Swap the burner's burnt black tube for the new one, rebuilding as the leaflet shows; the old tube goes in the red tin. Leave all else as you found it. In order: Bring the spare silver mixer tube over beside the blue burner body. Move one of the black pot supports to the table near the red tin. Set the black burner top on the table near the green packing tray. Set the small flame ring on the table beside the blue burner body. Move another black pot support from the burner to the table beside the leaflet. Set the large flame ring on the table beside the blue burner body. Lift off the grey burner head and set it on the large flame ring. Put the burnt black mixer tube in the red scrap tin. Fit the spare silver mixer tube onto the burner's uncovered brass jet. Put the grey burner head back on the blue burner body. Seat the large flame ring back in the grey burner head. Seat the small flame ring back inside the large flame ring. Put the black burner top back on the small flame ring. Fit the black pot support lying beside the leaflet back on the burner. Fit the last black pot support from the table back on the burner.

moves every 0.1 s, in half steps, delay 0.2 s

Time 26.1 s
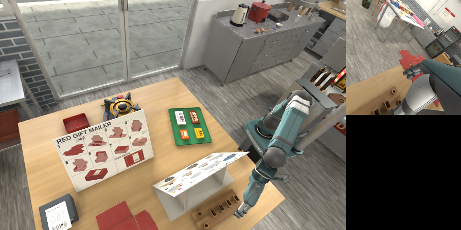C549 R603695306500600500441500419096t515488623i523605624m506606625e669635403

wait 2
Ri501500500
Ri502500500m501500500
Rm502500500
Rm502500500
hold
Ri501500500
hold
Rt500501500i501499500m500499500
R507486507t500511501i500485501m500488500
R516466516t500512501i500485501
R526446527500498500500t500515501i500487500m500488500
R535432534t500513500i500489500m500488500
R541428539500498500500t500513500i500488500m500488500
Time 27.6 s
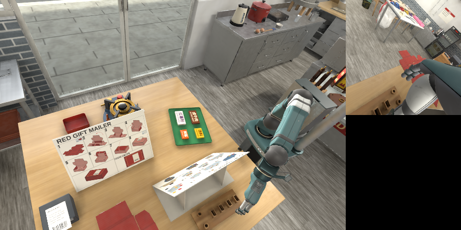C549 R604692308500600500441500419084t515497624i524593626m506597625e670634405

R546430546t500512500i500488500m500488500
R553440552502498500500t500510500i500495500m500489500
R560452557502496500500t500503500i500496500m500495500
R562462559502496500500t500502500m500495500
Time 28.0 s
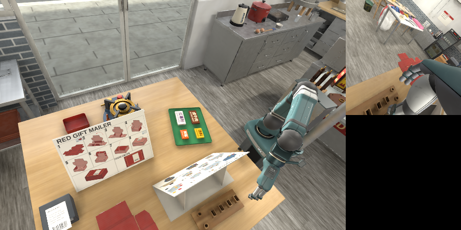C549 R613677316500600499442499418055t515512624i524580625m506583625e678630415

R564468560502496500500t500499500i500499500m500499500
R557478553502496498500t500507499i500496499m500495499
R544484543t500500499i500499500m500499500
R527490525502498500500t500507499i500496500m500496499
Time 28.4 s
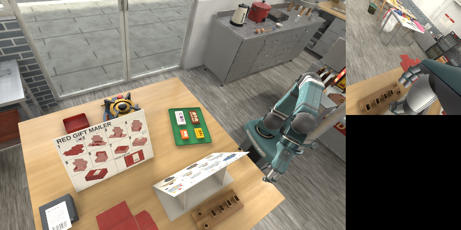C549 R626668329500600500445499417045t515516624i524576625m506576625e688626429

R511496509t500499500i500501500m500501500
Ri500501500
Rt500498501
hold
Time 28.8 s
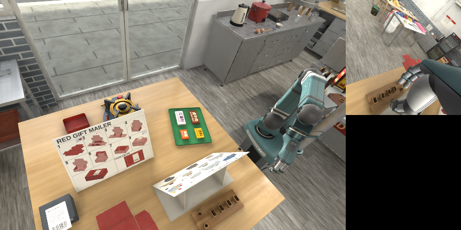C549 R632666336500600500446500416038t515521624i524573625m506573625e692626436

B500500498
B498500493
B496500486
B495500478
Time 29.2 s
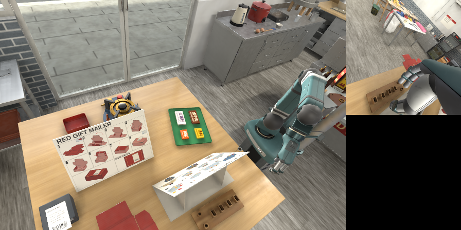C549 R632666336500600500446500416042t515518625i524575625m506575625e692626435

B493500471
B491500465
R500498502 B490500459
B489501452
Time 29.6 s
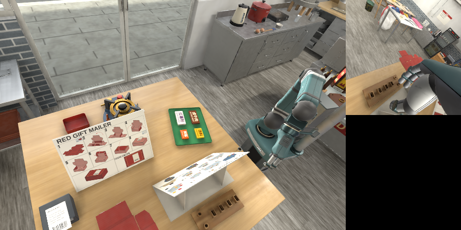C549 R627666342500600500440500420042t515519625i524575625m506575625e694626437

B487501446
B485501442
B484501438
B483501432
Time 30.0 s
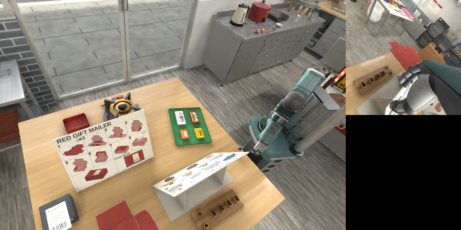C549 R618666357500600500428500430042t515519625i524575625m506575625e699626440

B483501429
R500500502 B482501425
B481502422
B480502419
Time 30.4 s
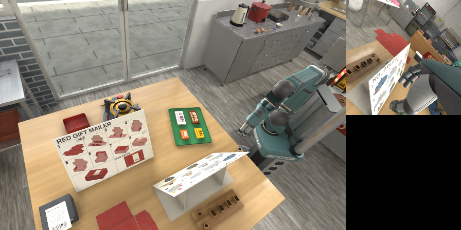C549 R610666378500600500416500446042t515519625i524575625m506575625e706626443

B480502419
B480502419
B479502417
B479502417
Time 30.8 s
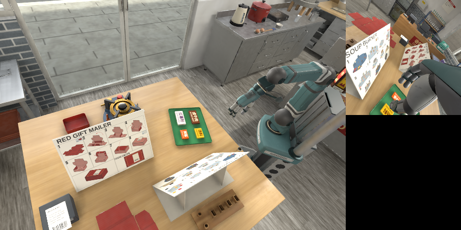C549 R607666406500600500405500469042t515519625i524575625m506575625e715626445

B480502418
B480502419
B480502422
B481502424
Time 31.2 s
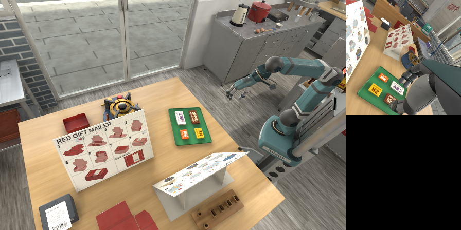C549 R610666433500600500400500494042t515519625i524575625m506575625e725626444

B482502427
B483502430
B484501434
B485501440
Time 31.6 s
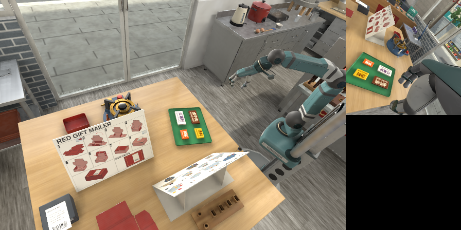C549 R620666457500600500402500517042t515519625i524575625m506575625e734626441

B486501443
R500500500 B488501448
B489501455
B491501461
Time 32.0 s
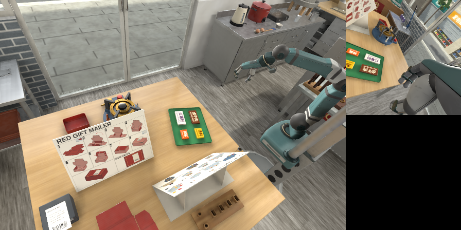C549 R631666474500600500406500535042t515519625i524575625m506575625e741626437

B492501467
R500500500 B494501473
B496501480
B497501488
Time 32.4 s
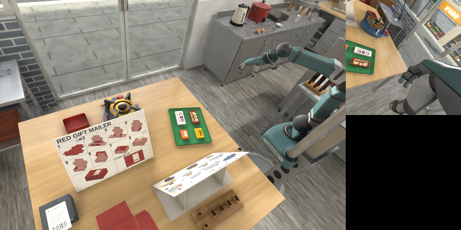C549 R639666483500600500411500545042t515519625i524575625m506575625e744626434

R498500500500500500500
hold
hold
hold
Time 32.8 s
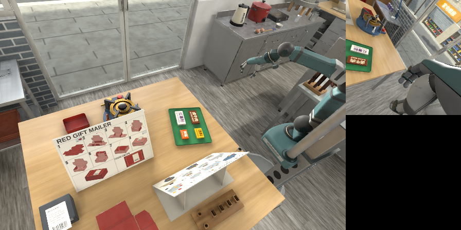C549 R641666485500600500412500548042t515519625i524575625m506575625e745626433

hold
R493512477500494500500 B500500500
R484524452500488500500
R477532430500482500500
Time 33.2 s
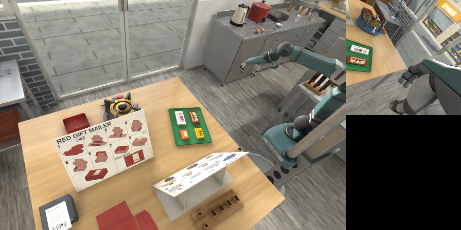C549 R641666485500600500412500547042t515519625i524575625m506575625e745626433

R473540417500478500500
R472544411500478500500
R474546409498478500500
R478548408498478500500
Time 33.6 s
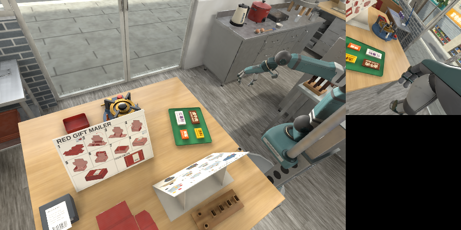C549 R636674470500600501406500534042t515519625i524575625m506575625e747626432

R482550408500478500500
R488554407500478500500
R492556406498478500500
R494556408498478502500
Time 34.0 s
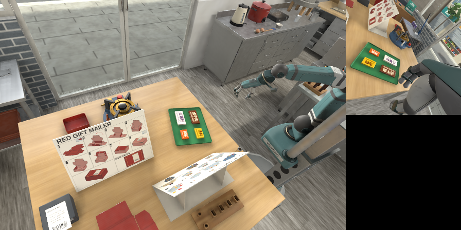C549 R632685451501600501402501518042t515519625i524575625m506575625e748626433

R496556410498478502500
R500558409498480500500
R504558409498480500500
R509560410498478500500
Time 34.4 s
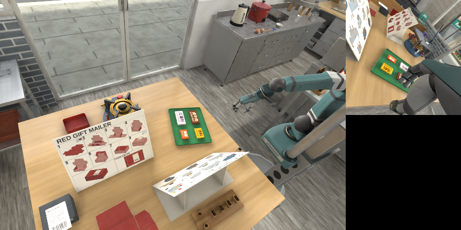C549 R631697433500600501400500502042t515519625i524575625m506575625e747626433

R513560412500478500500
R515560411498480500500
R517558415498480500500
R517548427498482500500
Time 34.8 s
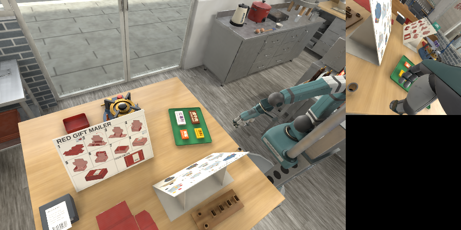C549 R633710415500600501401500486042t515519625i524575625m506575625e744626433

R516540439498486500500
R517544443498486500500
R517552447500488500500
R512554464500492500500
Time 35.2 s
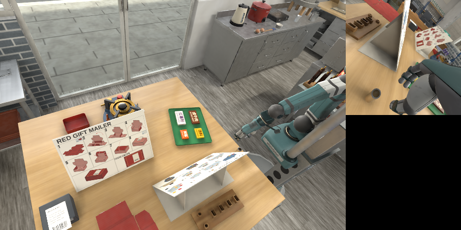C549 R637720401500600500404500474042t515519625i524575625m506575625e739626432

R506550483
R503530494
hold
R502500498500500500500
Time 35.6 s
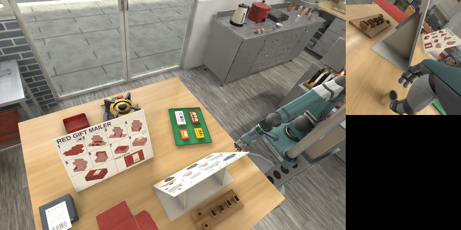C549 R639731395500600500405500469042t515519625i524575625m506575625e733627430

hold
R498502500
R498516502
R498532502500502500500
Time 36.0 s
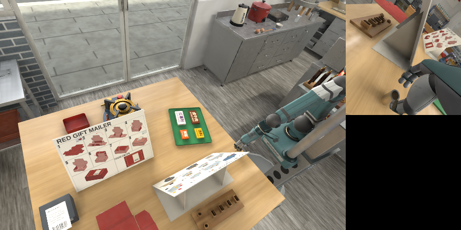C549 R639732395500600500405500469042t515519625i524575625m506575625e732627430

R498538500
R500532500
R502520500
hold
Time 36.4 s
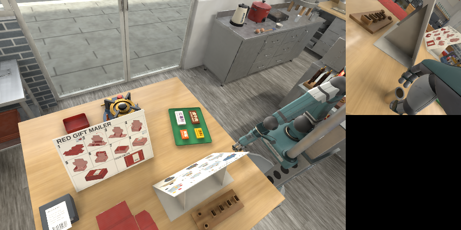C549 R638738395501600500405501469042t515519625i524575625m506575625e728628428

hold
Rt500506500i500496500m500496500
hold
Rt500506500i500495500m500496500
Rt500505500i500496500m500496500
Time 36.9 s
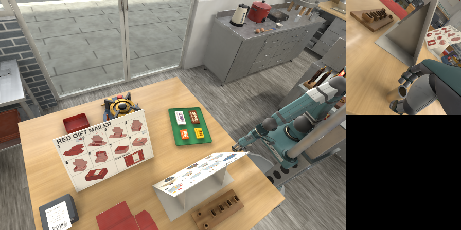C549 R638740395500600500405500469040t515519625i524574625m506575625e727628428

Rt500504500i500496500m500496500
Rt500504500i500496500m500496500
Rt500505500i500496500m500496500
Rt500505499i500496500m500496500
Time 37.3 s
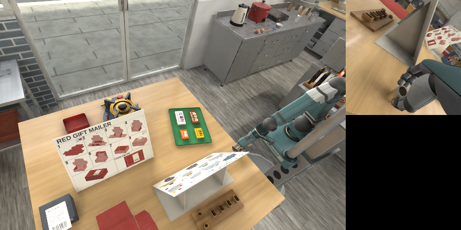C549 R638740395500600500405500469028t515526625i524569625m506569625e727628428

Rt500502500i500496500m500496500
Ri499500500m501500500
Rt500506498i499498499m500499499
Rt501511497i499497499m500497499
Rt501513496i500495498m500495498
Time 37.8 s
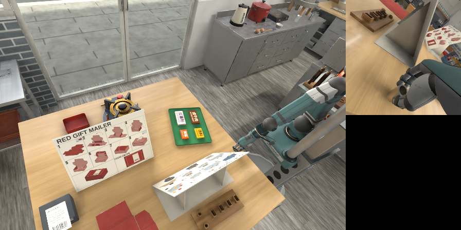C549 R638740395500600500405500469022t515528625i524565626m506565625e727628428

Rt501511497
Ri499494499m500494498
hold
hold
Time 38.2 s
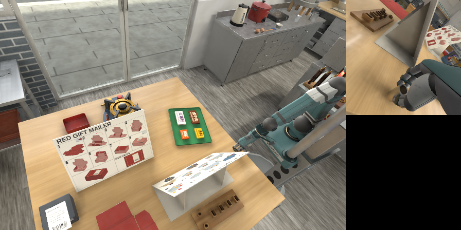C549 R638740395500600500405500469020t516531624i524565625m506566625e727628428

R500474502
R499448504
R496434517500504502500
R492432533500510500500
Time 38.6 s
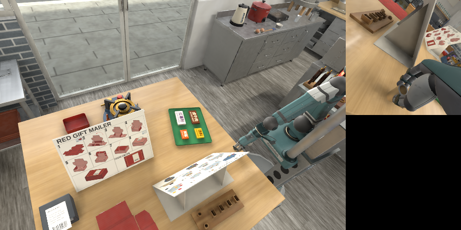C549 R638736395500600500405500469019t516531624i524565626m506565625e728628428

R486438560500516500500
R480446583500522500500
R476452594500524500500
R476454596502524500500
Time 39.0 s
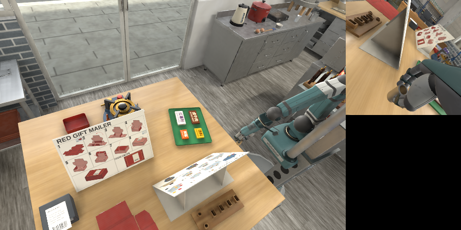C549 R636723405500600500402500478019t516531624i524565626m506565625e737626432

R479456600502524500500
R483458603502524500500
R491462606502526500500
R500468609500526500500
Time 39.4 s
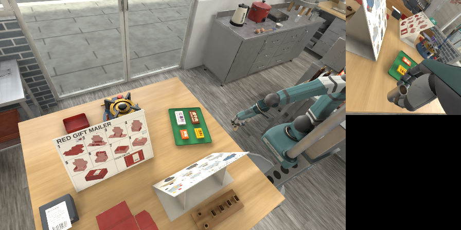C549 R631713424500600499400500496019t516531624i524565626m506565625e741626433

R508474610502526500500
R516478611502526500500
R520480612502528500500
R522482612502528500500
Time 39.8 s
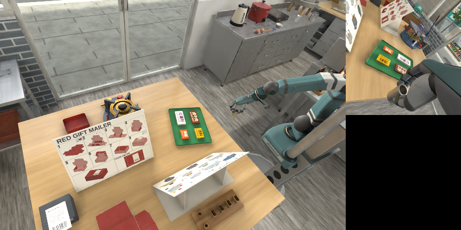C549 R632706446500600499401500515019t516531624i524565626m506565625e743626434

R524484612502526500500
R524484608502526500500
R522486592502522500500
R517490570502516500500
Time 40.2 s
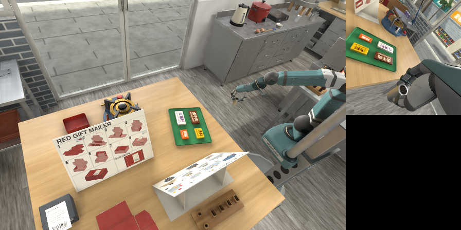C549 R636702468500600499406500535019t516531624i524565626m506565625e745626433

R509496541
R504500518
R503500508
hold
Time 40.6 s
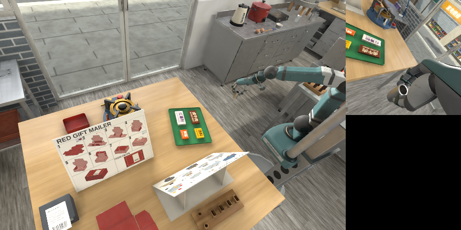C549 R638700480500600500410500544019t516531624i524565626m506565625e743626434

hold
hold
B501500500
B505500501
B511500501
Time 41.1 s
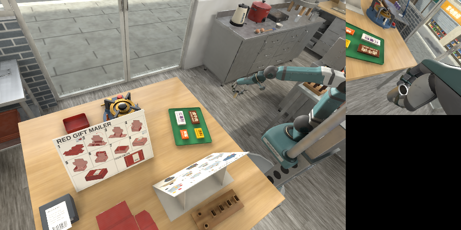C549 R639700480500600500410500544019t516531624i524565626m506565625e743626434

B518500501
B524500502
B529500502
B535500503
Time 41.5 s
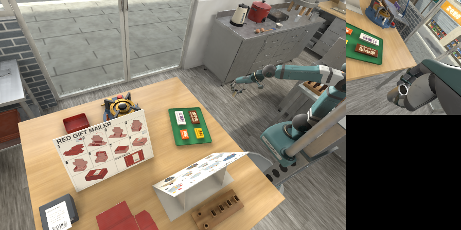C549 R637700484500600500410500543019t516531624i524565626m506565625e741626438

B540500504
B545500504
Rt500510498i500494498 B550500505
B554500506
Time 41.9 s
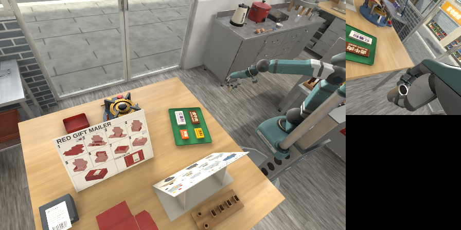C549 R630700497500600500409500542019t516531624i524565626m506565625e735626451

B558500507
B561500507
B564500507
B568501507
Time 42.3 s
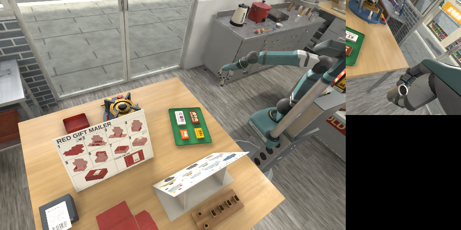C549 R619700516500600500409500541019t515530625i524564625m506565625e725626472

B570501508
B571501507
B572500506
B573500507
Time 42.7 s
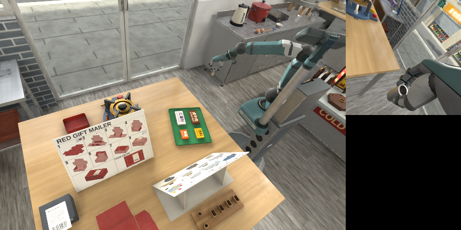C549 R605700540500600500408500539019t515530625i524564625m506565625e712626499

B573501508
B573501509
B572500507
B571500506
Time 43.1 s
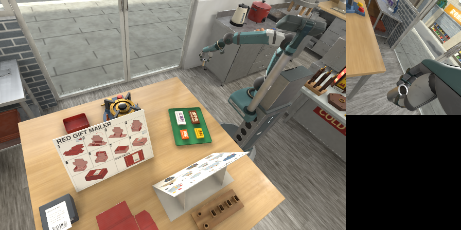C549 R590700565500600500407500536019t515530625i524564625m506565625e698626527

B569501508
B567501508
Rt502511497i499496499 B565500506
B562500505
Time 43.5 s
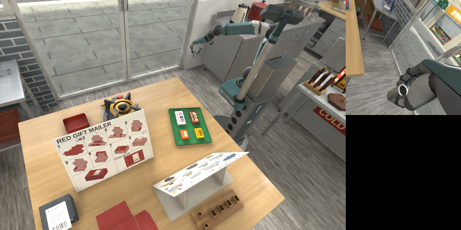C549 R574700590500600500406500534019t515530625i524564625m506565625e683626554

B558500507
B553500506
B549500505
B544500505
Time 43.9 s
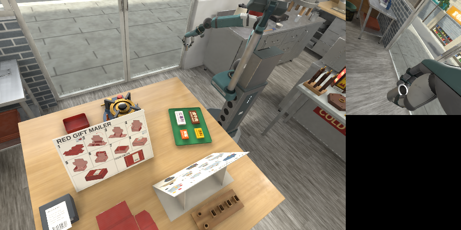C549 R559701612500600500405500533019t516530625i524564625m506565625e669626578

B539500505
B534500504
B529500504
B523500503
